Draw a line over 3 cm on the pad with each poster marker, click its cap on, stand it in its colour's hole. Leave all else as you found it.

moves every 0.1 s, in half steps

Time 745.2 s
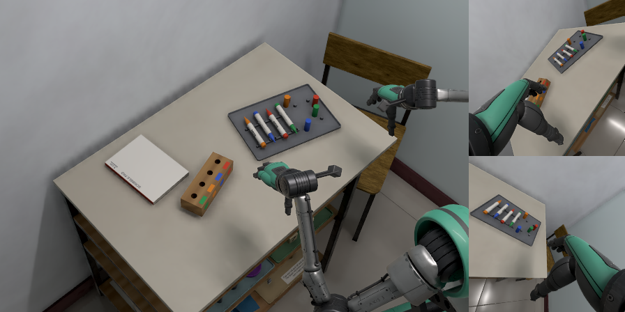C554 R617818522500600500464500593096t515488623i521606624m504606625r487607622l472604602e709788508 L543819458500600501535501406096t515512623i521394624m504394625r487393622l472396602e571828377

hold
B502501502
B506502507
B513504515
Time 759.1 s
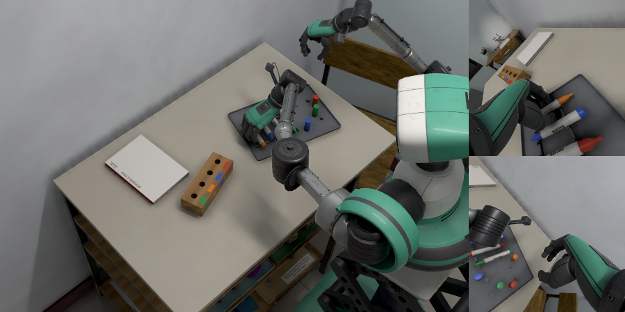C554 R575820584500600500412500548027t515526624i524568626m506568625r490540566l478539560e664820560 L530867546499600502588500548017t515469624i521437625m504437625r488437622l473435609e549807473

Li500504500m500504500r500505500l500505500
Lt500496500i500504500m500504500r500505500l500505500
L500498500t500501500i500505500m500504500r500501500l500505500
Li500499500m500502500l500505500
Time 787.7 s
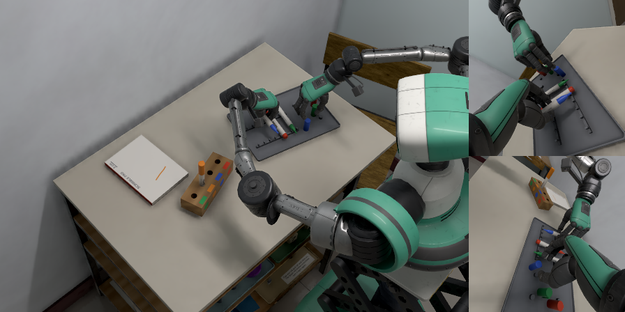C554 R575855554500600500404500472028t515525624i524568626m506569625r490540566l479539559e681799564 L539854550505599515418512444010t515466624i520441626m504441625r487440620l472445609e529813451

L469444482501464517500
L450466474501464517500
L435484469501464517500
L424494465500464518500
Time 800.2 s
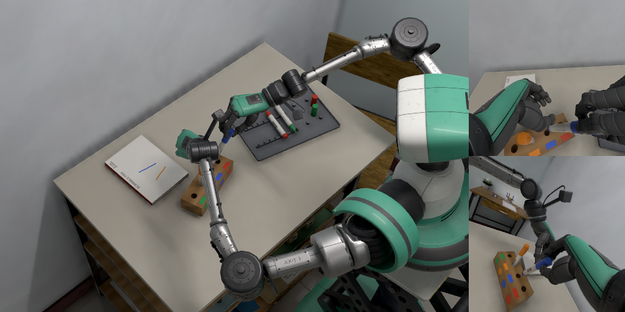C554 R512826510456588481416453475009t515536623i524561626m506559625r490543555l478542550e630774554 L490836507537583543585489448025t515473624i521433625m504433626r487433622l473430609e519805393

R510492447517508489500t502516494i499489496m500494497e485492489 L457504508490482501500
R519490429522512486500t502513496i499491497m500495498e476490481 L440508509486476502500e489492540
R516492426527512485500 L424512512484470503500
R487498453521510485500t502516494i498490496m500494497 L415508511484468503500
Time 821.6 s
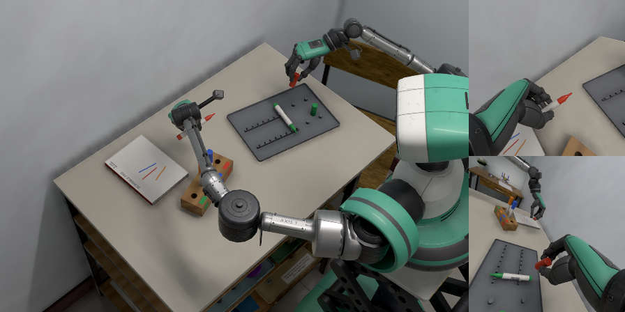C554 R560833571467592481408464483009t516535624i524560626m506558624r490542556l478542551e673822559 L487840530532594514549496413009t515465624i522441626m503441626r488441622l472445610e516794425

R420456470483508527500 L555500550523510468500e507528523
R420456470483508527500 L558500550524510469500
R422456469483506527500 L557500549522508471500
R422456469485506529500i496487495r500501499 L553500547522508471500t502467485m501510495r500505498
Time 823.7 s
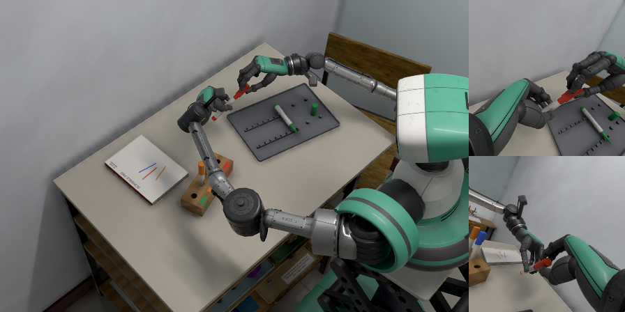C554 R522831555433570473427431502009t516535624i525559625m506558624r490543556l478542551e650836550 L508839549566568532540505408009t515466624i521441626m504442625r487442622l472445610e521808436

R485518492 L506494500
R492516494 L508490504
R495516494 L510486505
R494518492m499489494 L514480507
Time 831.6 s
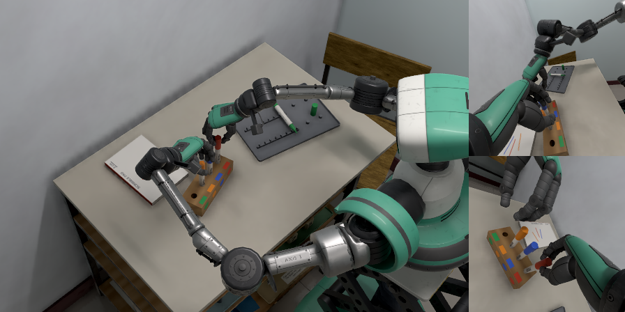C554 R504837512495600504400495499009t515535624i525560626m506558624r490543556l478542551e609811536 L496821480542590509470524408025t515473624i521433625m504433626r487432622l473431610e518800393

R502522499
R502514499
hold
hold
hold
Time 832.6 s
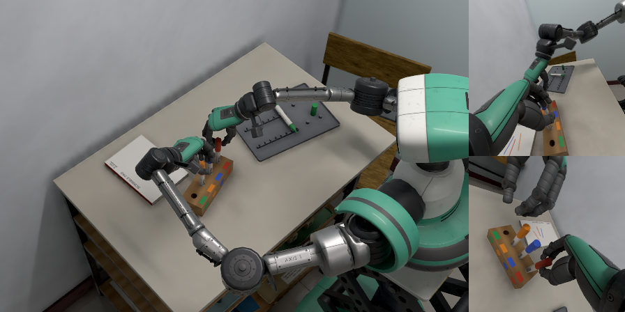C554 R504840512495600504400495499012t515533624i525562626m506559624r490543556l478542551e609813536 L496821480542590509470524408019t515470624i521436625m504436625r487435622l472433610e518800393

R500496500t500498500i500502500m500503500 Lt500499500i500501500m500501500
R500476500t500494500i500506500m500507500r500499501l500499501 Lt500504502i500498501m500499501
R503456503t500493500i499507500m500509501r500499502l500500503 L504500502500502500500t499507502m500498501
R510444521t500495500i499505500m500506501r500498506l500499504 L521504509501504502500
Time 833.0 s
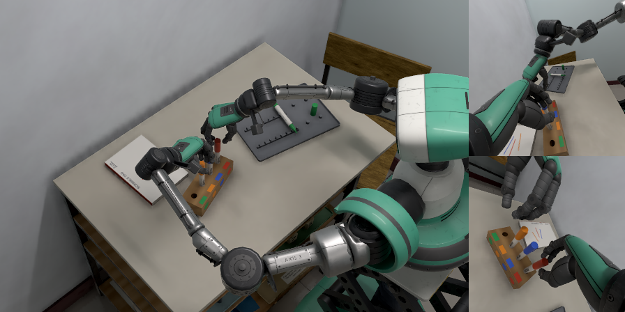C554 R504835512495600504400495499023t515528624i525567626m506566624r490542557l478541552e609811536 L496822480542590509470524408018t515469624i521437625m504436626r487435622l472433610e518800393

R519452544499500498500i499501500r500499504l501497504 L541510521502508506500
R531472574t500499500l501498505 L567518536504512507500e502500493
R542496593r500498503 L585522548505516512500
R552510602r500498503 L591526559505518512500
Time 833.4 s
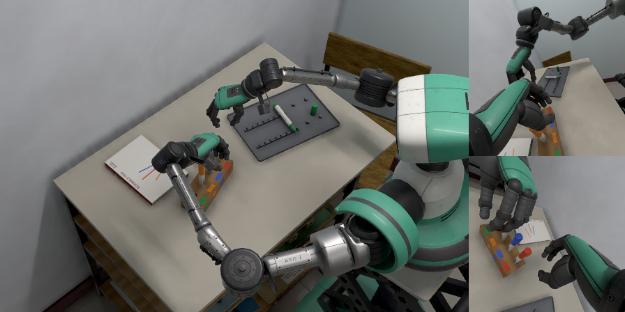C554 R509830525496600503400496499027t515526624i524568626m506568625r490540561l479539558e614809542 L507825486538592508461523411019t515470624i521436626m504436626r487435622l472433610e518801393

R558510600499500498500r500499503l500500502e560512549 L588526567506518513500
R563510593r500500502e564510548 L580528576507518512500
R569510588 L575528580506518513500
R574512584500498497500r500501501 L571528584505518512500
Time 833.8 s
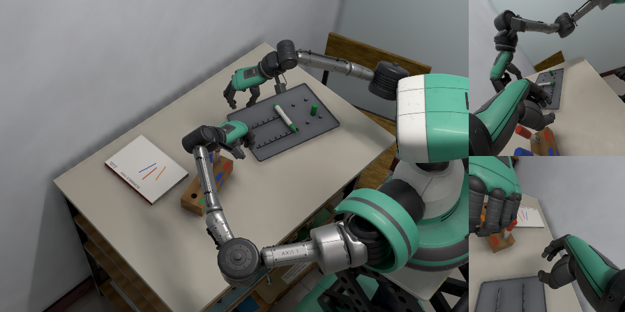C554 R522832544496600503400496499028t515526624i524568626m506568625r490539565l478539560e627812552 L523831501531595506448522418019t515470624i521436626m504436626r487435622l472433610e517804402

R578512583r500501501 L568526587505518512500e496510579
R580510582499500498500 L566526588507518512500e500506584
R581512581499500498500 L567528585506518513500
R580512579r500500501 L567528585506518513500
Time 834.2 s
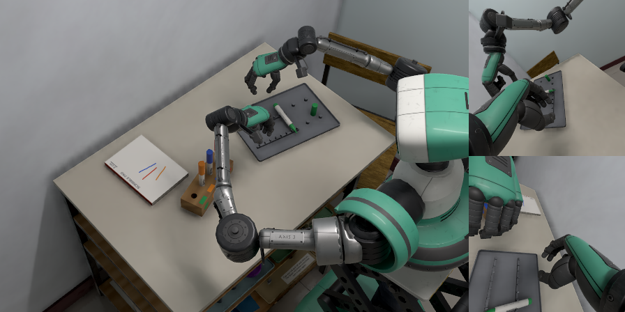C554 R538834561497600502400497498028t515526624i524568626m506568625r490540565l478539560e642815558 L536837519523597506436520426019t515470624i521436626m504436626r487435622l472433610e517806419

R580512579497500497500 L563528588506518513500
R581510578497500497500 L557526593506518513500
R584510575 L551526595506518513500e535498604
R589510569 L543524600507518512500e545492606
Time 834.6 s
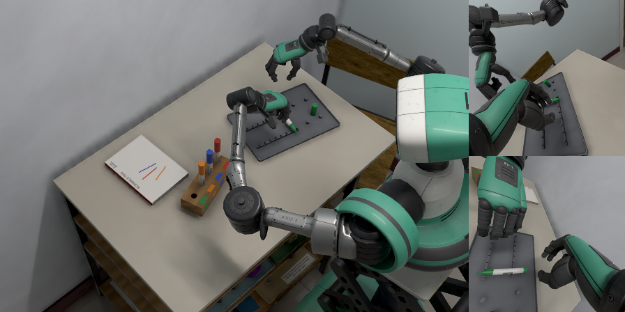C554 R554837577498600501400498498028t515526624i524568626m506568625r490540566l478539560e656816561 L547843538515599506425516435019t515470624i521436626m504436626r487435622l472433610e522807439

R594510562500500497500 L535526601507518512500
R598510554e581490503 L533534598506518513500
R597512547 L532544585506518513500
R582508538499498498500 L528548558506514513500
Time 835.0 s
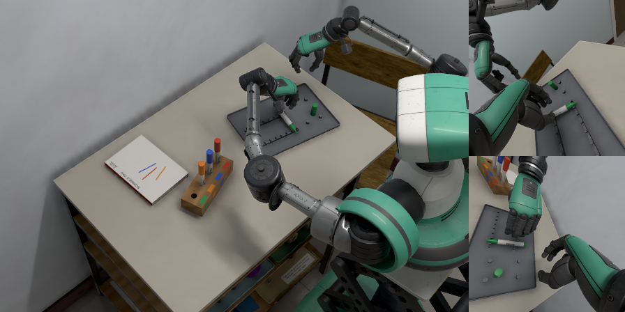C554 R573839588499600501400499498028t515526624i524568626m506568625r490540566l478539560e673815562 L554850557508599508417511446019t515470624i521436626m504436626r487435622l472433610e535806461

R562506527 L522548529505510509500
R532502513 L509530508504506505500
R510500502
L499500498
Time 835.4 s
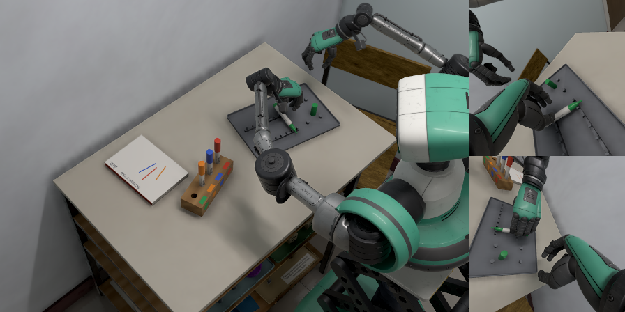C554 R582840592500600500400500497028t515526624i524568626m506568625r490540566l478539560e679814561 L557856561504599510413509451019t515470624i521436626m504436626r487435622l472433610e540808465

hold
hold
hold
L495514494500496500500
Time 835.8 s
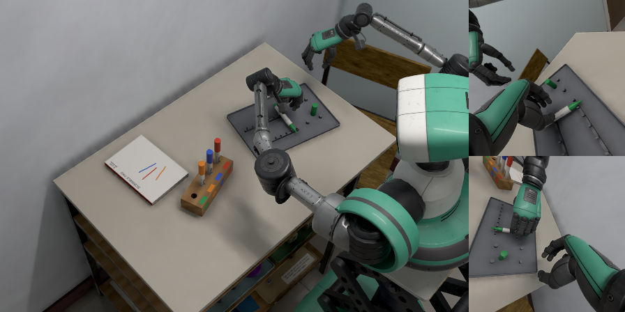C554 R582840592500600500400500497028t515526624i524568626m506568625r490540566l478539560e679814561 L557856561504599510413509451019t515470624i521436626m504436626r487435622l472433610e540808465

L494528490
L494536490500496500500
L496532495
L499530498
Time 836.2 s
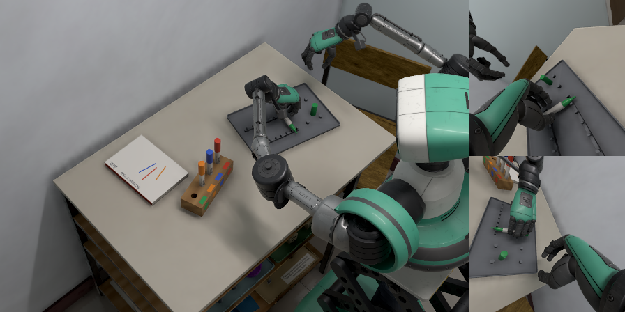C554 R582840592500600500400500497028t515526624i524568626m506568625r490540566l478539560e679814561 L556863560504599510415509448019t515470624i521436626m504436626r487435622l472433610e539812463

L500526500
L502518499
hold
L500500500
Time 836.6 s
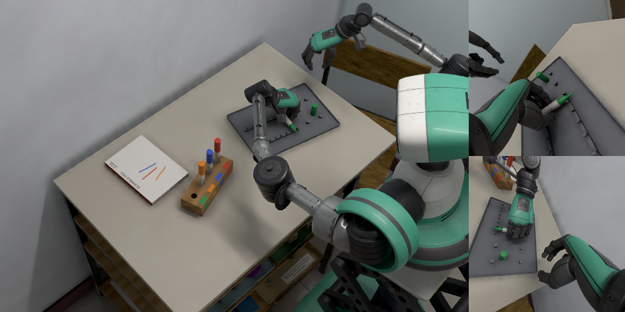C554 R582840592500600500400500497028t515526624i524568626m506568625r490540566l478539560e679814561 L556866560504599510415509449019t515470624i521436626m504436626r487435622l472433610e540814463

hold
hold
R500502494 Lt500495500i500506500m500506500r500501500l500506500
R500504487
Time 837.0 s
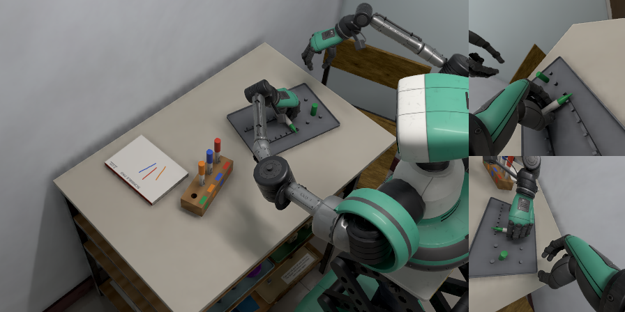C554 R582840591500600500400500497028t515526624i524568626m506568625r490540566l478539560e679814561 L556866560504599510415509449018t515470624i521437626m504437626r487435622l472434610e540813463

R499506483 Lt500495500i500506500m500506500l500506500
R499508480 Lt500499499i500502499m500501499l500507500
R499508480 Lt501490497i500505498m500502498r500502499
R497506481499502498500 Lt502481493i500509496m501504497r501503499
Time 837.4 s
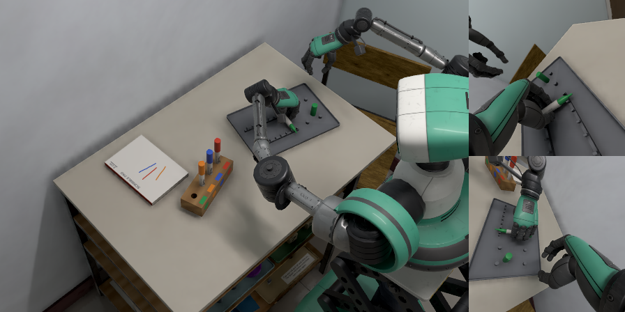C554 R581842588500600500400500497028t515526624i524568626m506568625r490540566l478539560e680815561 L556866560504599510415509449012t515468624i521441625m504440625r487436622l472443610e540813463

R497506481 Lt502476491i499512495m501506497r501504499
R497506481 L500496500t502478492r500503499
R499508480 L500478500t502480493m500507498
R499506480 L500456500501496502500e484476493
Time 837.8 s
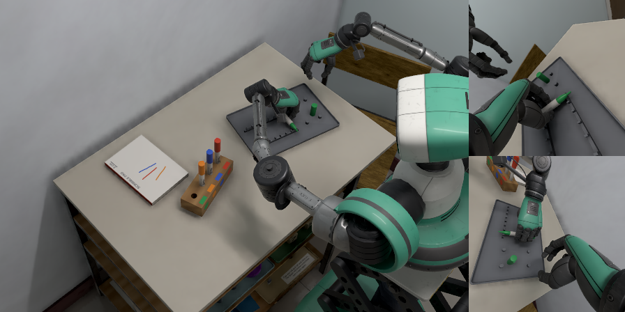C554 R581843584501600500400501498028t515526624i524568626m506568625r490540566l478539560e681815560 L556865560504599510415509449010t515465624i520441625m504440625r487439621l472444610e540813463

R499506480 L500434500501488507500m500507497e470462483
R497506481 L500424497501478510500e464456476
R497508481 L488428492500470513500
R497506481 L470440486500466516500
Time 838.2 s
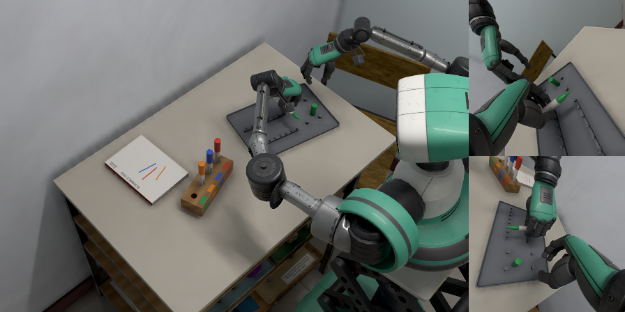C554 R580844580500600500400500498028t515526624i524568626m506568625r490540566l478539560e682816560 L555851559496599511422504438010t515465624i520440625m504440625r487439621l472444610e533805459

R499508480 L449464477500466516500
R499508480 L434482472500466516500
R497510481 L422494466500464516500
R497510481 L418496465500464516500e469472453
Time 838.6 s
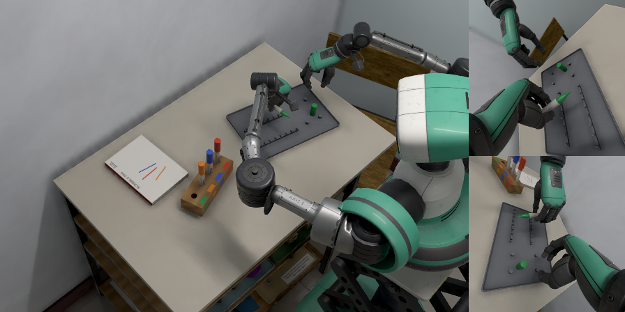C554 R580846577501600500400501498028t515526624i524568626m506568625r490540566l478539560e683816559 L544846555485598508437497423010t515465624i520441625m504440625r487439621l472444610e526799450

R499510483 L418500465500464516500
R500510484 L417498463499464517500
R498512486 L415498464499464517500
R498514486 L415498464500466518500
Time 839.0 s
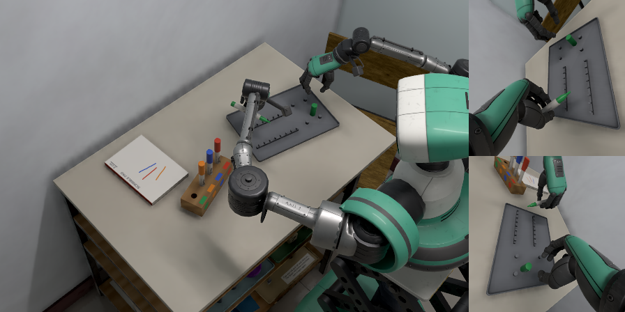C554 R580849573501600500400501498028t515526624i524568626m506568625r490540566l478539560e684817559 L525846546471596501462490408010t515465624i520441625m504440625r487439621l472444610e521795441

R498516486 L416500466500466518500e487482466
R500516487 L416500466500464518500e491482474
R498516488 L416500466499464517500e493486480
R499516490 L415498464500464516500e493490480
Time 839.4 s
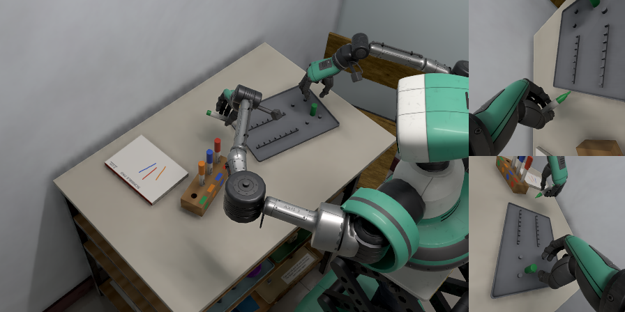C554 R580851571501600500400501498028t515526624i524568626m506568625r490540566l478539560e685818558 L509846540461592494484487402010t515465624i520441625m504440625r487439621l472444610e519792436

R499518490 L415500464501464517500e494492484
R498514491 L414498466500464518500
R499508493 L416498466500466518500
L416500466499464517500t501480493
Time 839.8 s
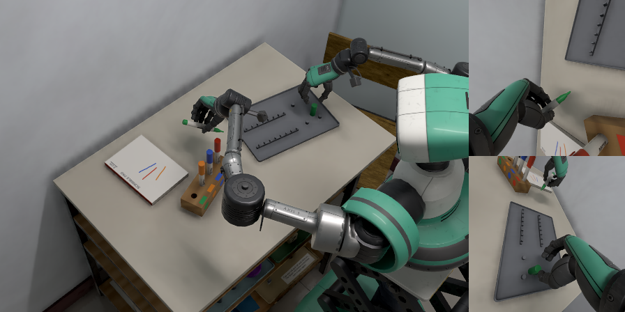C554 R579855569501600500400501498028t515526624i524568626m506568625r490540566l478539560e685819558 L490846531453587481514486402010t515465624i520441625m504440625r487439621l472444610e518790433

L414500466499464517500
L415500467500464518500
L415500467500466518500e503496510
L416500466500466518500
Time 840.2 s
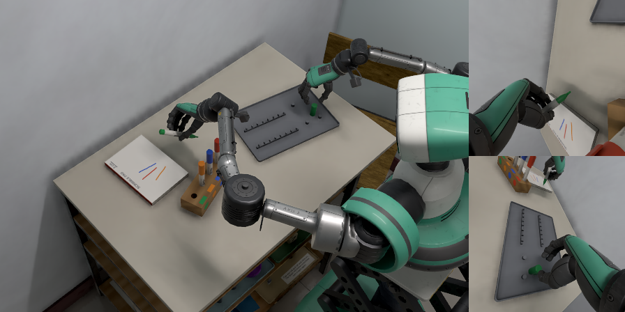C554 R579855569501600500400501498028t515526624i524568626m506568625r490540566l478539560e685819558 L472846523450581469539489409010t515465624i520440625m504440625r487439621l472444610e518791434

L415496467500464518500
L416500466501464517500
L416506469501466517500
L420514468499466517500
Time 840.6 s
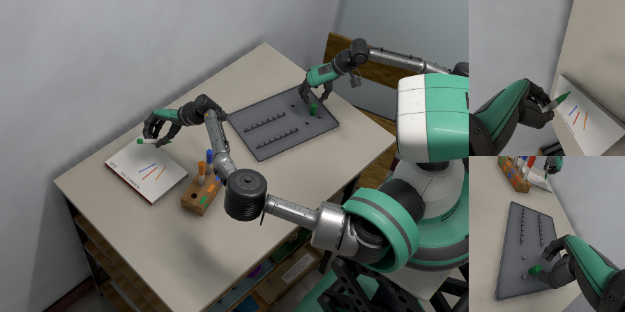C554 R579855569501600500400501498028t515526624i524568626m506568625r490540566l478539560e685819558 L455846516450575456562495422010t515465624i520440625m504440625r487439621l472444610e520793439

L435526476499470514500
L453530482500476513500
L475522492
L492508496500496503500
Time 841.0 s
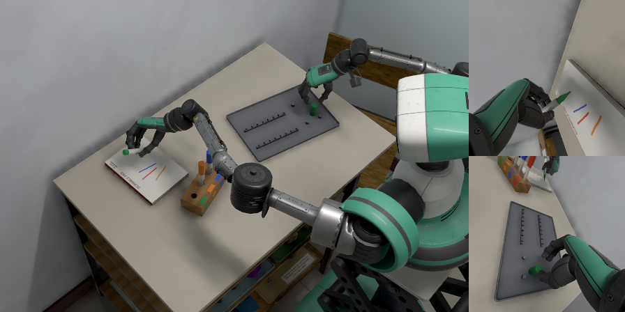C554 R579855569501600500400501498028t515526624i524568626m506568625r490540566l478539560e685819558 L445851511453571447575500433010t515465624i520440625m504440625r487439621l472444610e524798446

L500500500
hold
hold
R501502502500506500500 L504518502
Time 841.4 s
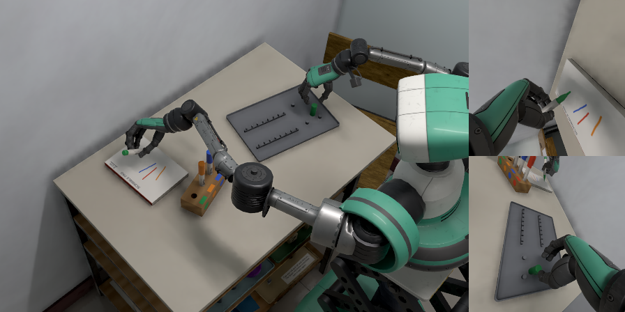C554 R579855569501600500400501498028t515526624i524568626m506568625r490540566l478539560e685819558 L445851511453571447575500433010t515465624i520440625m504440625r487439621l472444610e524798447

R503506500500512500500 L505536503
R506508500498518501500 L503536500
R507510502498520501500 L496522495
R507512502500518500500 L488510486
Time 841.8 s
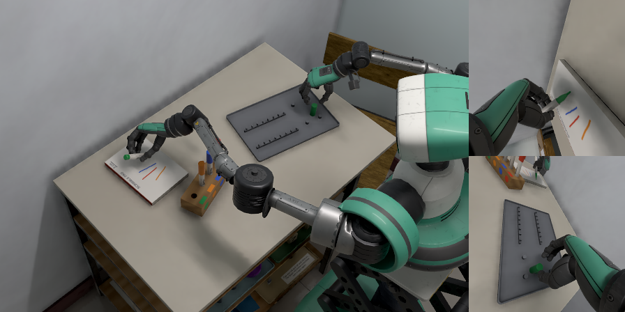C554 R580856569500600500400500509028t515526624i524568626m506568625r490540566l478539560e687818557 L445857511453571447575500433010t515465624i520440625m504440625r487439621l472444610e525801448

R506516500500514500500 L482504479
R502520499500508500500 L476500471e489492481
R500520500 L471502469
R500520500 L470502468t500480492
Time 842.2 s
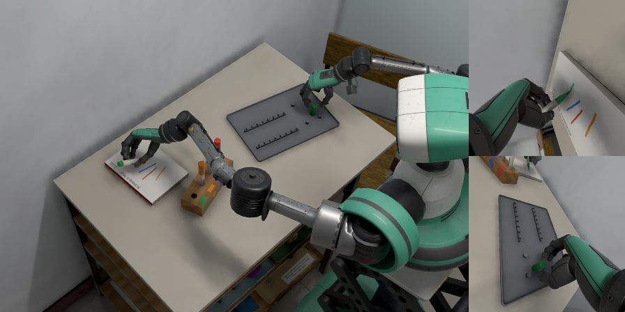C554 R581860569500600500401500515028t515526624i524568626m506568625r490540566l478539560e688819557 L440858506453571447575500433010t515465624i520441625m504440625r487439621l472444610e523801445

R500520500 L470502468
R500520500 L477500472
R500518500 L483496480
R500512500 L490478488
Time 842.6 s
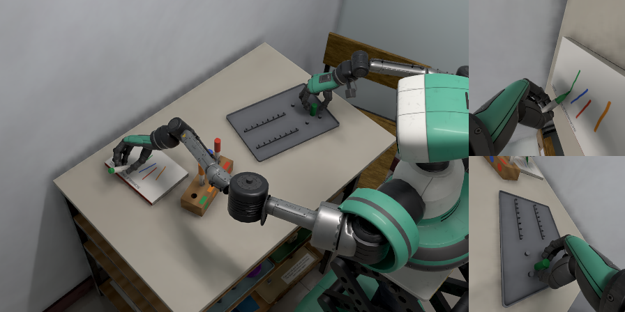C554 R581864569500600500401500515028t515526624i524568626m506568625r490540566l478539560e688820556 L436858501453571447575500433010t514465624i520441625m504440625r487439621l472444610e522801442

L495460494
L497466497
hold
L500498500
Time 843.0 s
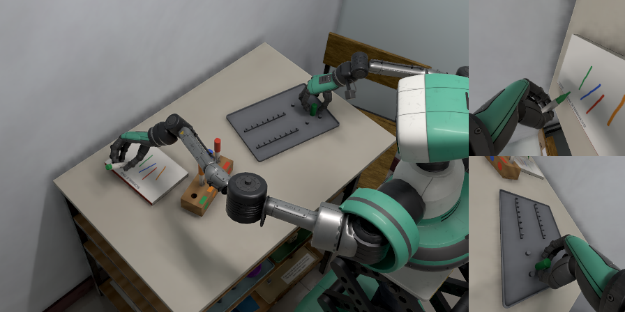C554 R581865569500600500401500515028t515526624i524568626m506568625r490540566l478539560e688821556 L435853500453571447574500433010t514465624i520441625m504440625r487439621l472444610e521798440

hold
hold
Rt500504500i500493499m500495500 L508478501506502492500t503472488i500517494m500510496r501502500
Rt500510500i500489499m500489500 L519458505513504484500t503470486i500518493r501503499
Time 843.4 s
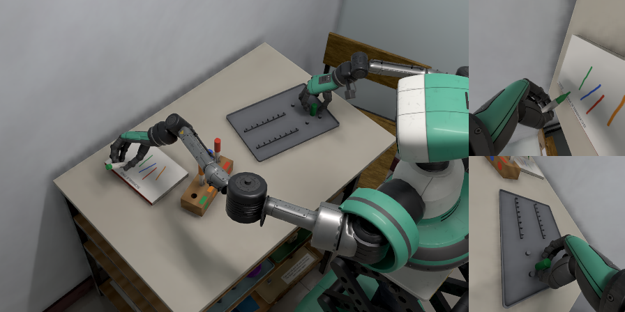C554 R581865569500600500401500515026t515526624i524567626m506567625r490540566l478539560e688821556 L435852500454572448574499433009t514465624i521441625m504440625r487439621l472444610e520798439

Rt500510500i500494500 L530446511518506477500t503469485i499519492m501511495l500501500
Rt500503500i500496500m500495500 L542454519521508472500i498519492m501512495e489468468
Rt501503499i499497499m500499499 L554468530521508469500
Rt502513495i498491497m500494497r500500497l501501498 L561480538523508468500
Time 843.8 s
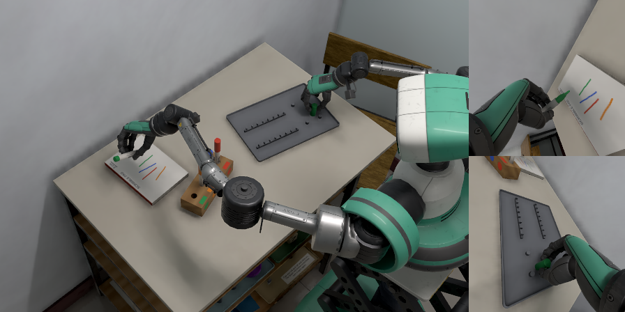C554 R581865569500600500401500515013t515532624i524560625m506559625r490540566l478539560e688820556 L444843504465586462570497429009t515464623i519440625m503440625r488440620l472445610e518792432

Rt503523491i498488496m499490495 L564492542523508468500
R500496500r500500497l501500497 L564492542523508468500
R502476499t502521492i498487495m499490495r500500497l500500497 L567494543523508468500
R502454499500500503500i497486495r500500497 L566494541523508468500i501521492r500501500
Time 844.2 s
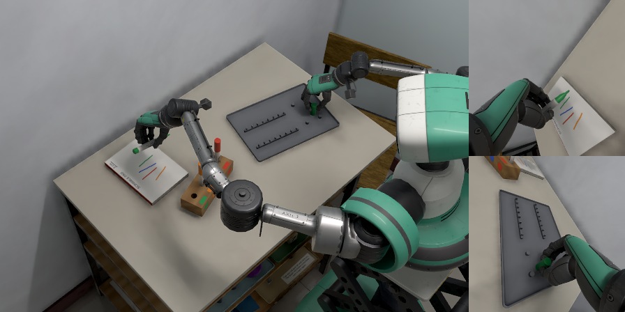C554 R581864569500600500401500515009t516535623i524560625m505557624r490540563l479539557e688820556 L457842514484596478565494424009t515464623i519440625m503440625r488441620l472445610e517792430

R503430500498498510500m500491496r500500497l500500498e511472507 L566496544524510469500
R500416500494494515500r500500497l501501498e518468506 L566494544524510469500e499506496
R482410497492492525500 L567496543523508468500i496518492r500503499
R458414494489490533500r500501497l500501498 L564494542523508468500
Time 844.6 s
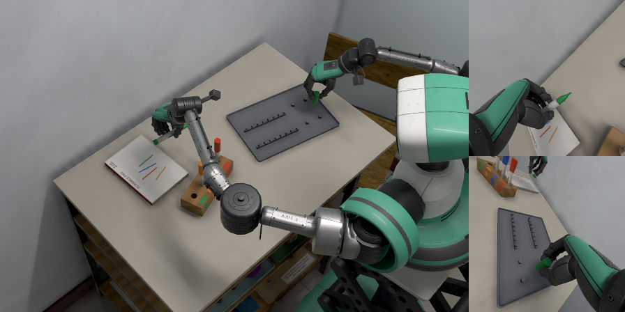C554 R579848569490599497401490512009t515534623i523560625m505557624r491540559l479540554e691815557 L471841524504600495558494419009t515465624i523442626m504440626r488439621l472445610e517794429

R431426490487488534500t502523491i498486494l500500498 L566498544523508468500
R414436488487488534500t502526489i498484493m500489495l500500498 L566498544523508468500i500520492
R405442486487488534500t502524490i498485494m500490495r499501499l500501498 L566498544524508469500
R405444486488490536500t503522491i497487495m500491496 L566498544524510469500
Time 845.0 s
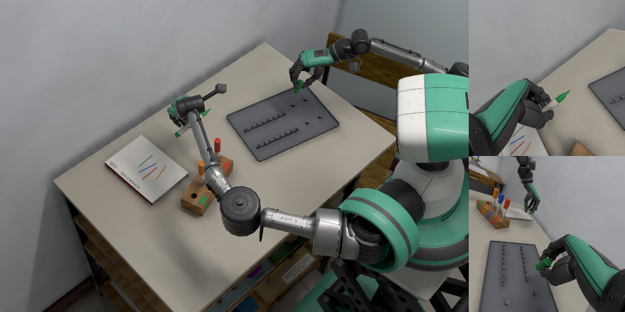C554 R562834566468594486405468506008t514535623i525558625m505557624r490541557l479541552e680820559 L485840534525596510552495415009t515464623i522441626m503440626r488441620l472445610e518799430

R405446483490490535500t504525490i496486495m500489495r499501499 L566498544523510468500e506522508
R406446485490490535500t505527488i496484494m500488494r500502499 L566498544523508468500
R405448486488490536500t505528488i497483493 L564498542522508471500
R407452486488490536500t505527488 L562500539521508472500
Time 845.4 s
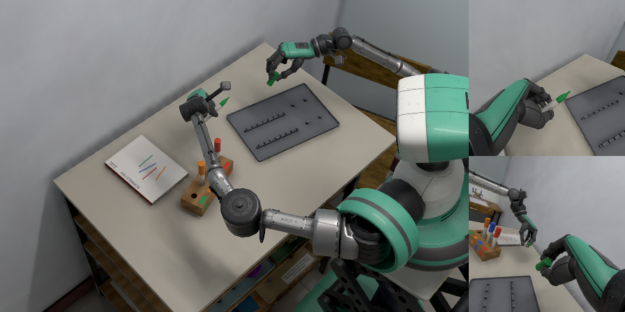C554 R542823563448582476415447503008t514535623i524559625m505557625r490543556l478542551e664826558 L499839543545586522546499411009t515464623i523441626m503440626r488440620l472445610e519804432

R425480485490492529500t505525489i496484493 L552498534518508475500
R446504485494494524500t505524490m501489494 L543498529514506480500
R474514491t505523491 L525498518511502488500
R492506496t505519493i497485494m500491496
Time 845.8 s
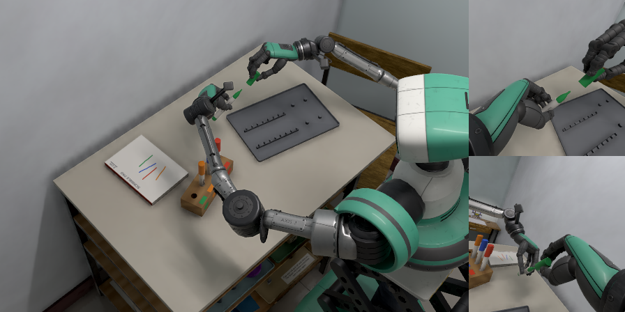C554 R530822560437571468425434502008t515535623i524560626m506557624r490543556l478542551e653832553 L508839549558576529542502409009t515464623i523441626m503440626r488440620l472445610e521809435

Rt503517494i498486495m500493497
Rt502515495i498488496m500495498
hold
Rt501515495
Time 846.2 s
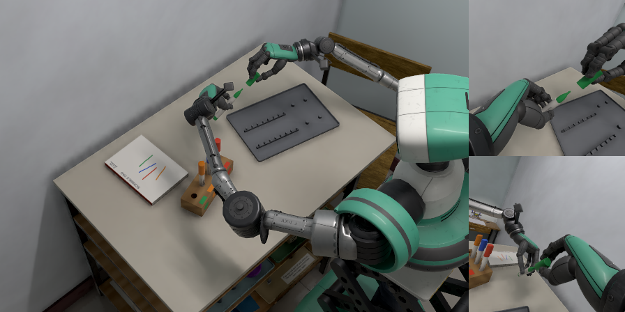C554 R530822560437571469425434502009t516534624i524559626m506557625r490543556l478542551e653832553 L508839549558576530543503410009t515464623i523441626m503440626r488440620l472445610e521809435

Lt503470486
hold
hold
R490510498495500507500
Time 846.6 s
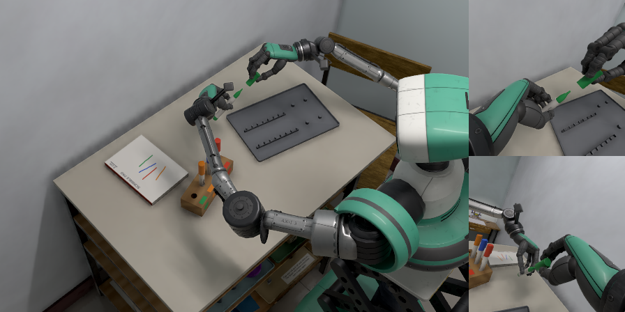C554 R530822560437571469425434502009t515534624i524559626m506557625r490543556l478542551e653832553 L508839549558576530543503410009t516464624i523441626m503440626r488440620l472445610e521809435

R481522495493500511500
R475530492495498510500t502517494i497488495
R477526491t502516494i497489495
R478524490
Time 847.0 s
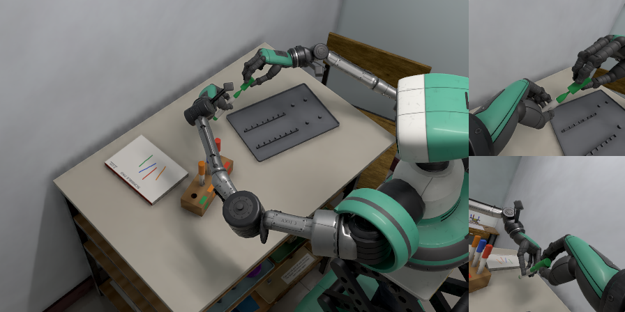C554 R525826558433566466429430503009t515534624i524559625m506557625r490543556l478542551e649836550 L508839549558576530543503410009t516464624i523441626m503440626r488440620l472445610e521809435

R480524488t502517494i498488495
R480524488500502500500t502519493i498487495m500494497
R481522490t503521492i498486495m499493496e489504493
R485520492e493502495 L503496500
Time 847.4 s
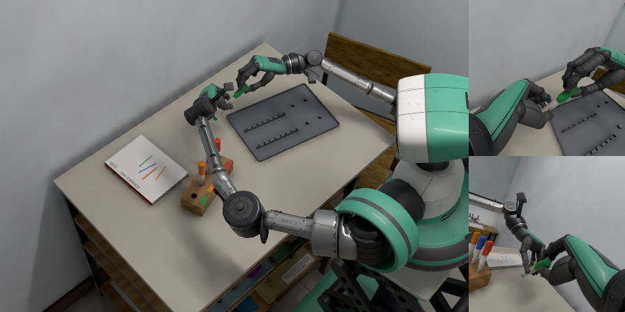C554 R521831556433566466429430504009t515534624i524559625m506557625r490543556l478542551e646837548 L508839549558576530543503410009t516464624i523441626m503440626r488440620l472445610e521809435

R490516495 L507490502i496520491
R494514492m500493497 L511484504
R494518492t503523490i496484493m500492496 L514480507
R492522491t504526489i496482492m500490496 L514478507
